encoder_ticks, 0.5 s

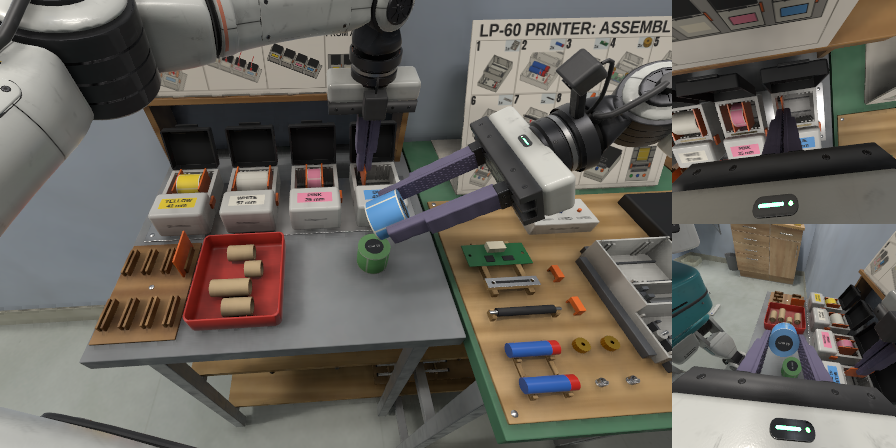R joints 82 44 -80 98 -43 61 -64, 417 1 151, -24 83 -50, 96 28 0, 50. L joints 101 6 -104 53 101 -84 61, 608 64 75, 10 3 -99, 27 -96 0, 2. Torso joints 283. Base. Head 12 49. Camera 146 16 427, 65 14 -75, 21 -98 0
2985,2547,1134,3164,1554,2747,1316,50,3201,2117,870,2647,3197,1090,2744,2,283,0,0,2048,2187,2601

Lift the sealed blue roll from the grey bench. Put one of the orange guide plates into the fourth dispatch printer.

2985,2547,1134,3164,1554,2746,1316,40,3183,2118,857,2654,3190,1114,2750,17,283,0,0,2048,2187,2601
